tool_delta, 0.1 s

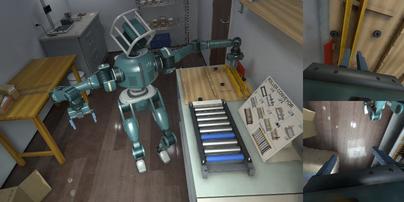R -479 770 855, 0 100 0, 93 0 37, 110. L 551 843 1434, 1 100 0, -100 1 1, 20. Base. Camera 972, -7 61 79, 99 12 0

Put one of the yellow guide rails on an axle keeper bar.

R500500500 L501501531500500500500 B500500500
